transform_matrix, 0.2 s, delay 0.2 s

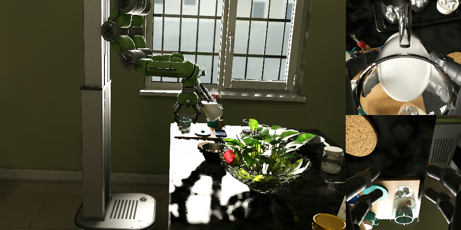R 367 -290 896, 0 27 -96, -100 0 0, 63, tips 18 -39 146, 18 39 147, -18 39 146, -18 -39 147. L 472 -121 955, 63 -13 -76, -21 -98 0, 65, tips 19 42 146, 18 -39 146, -18 -40 146, -18 43 146. Base. Camera 282 -2035 1354, 1 97 -24, 100 0 4
right matrix: 0.002 -1.000 0.003 0.367 -0.963 -0.001 0.270 -0.290 -0.270 -0.003 -0.963 0.896; gripper: 0.063; thumb: 0.018 -0.039 0.146; index: 0.018 0.039 0.147; middle: -0.018 0.039 0.146; ring: -0.018 -0.039 0.147
left matrix: 0.746 -0.205 0.633 0.472 -0.156 -0.979 -0.133 -0.121 0.647 0.001 -0.762 0.955; gripper: 0.065; thumb: 0.019 0.042 0.146; index: 0.018 -0.039 0.146; middle: -0.018 -0.040 0.146; ring: -0.018 0.043 0.146
base: 0.000 0.000 0.000

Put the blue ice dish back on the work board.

right matrix: 0.001 -1.000 0.002 0.367 -0.963 -0.001 0.269 -0.290 -0.269 -0.002 -0.963 0.896; thumb: 0.018 -0.040 0.146; index: 0.018 0.040 0.147
left matrix: 0.685 -0.280 0.673 0.441 -0.201 -0.960 -0.194 -0.144 0.701 -0.003 -0.714 0.912; gripper: 0.050; thumb: 0.019 0.010 0.138; index: 0.018 0.008 0.129; middle: -0.018 0.007 0.129; ring: -0.018 -0.006 0.130
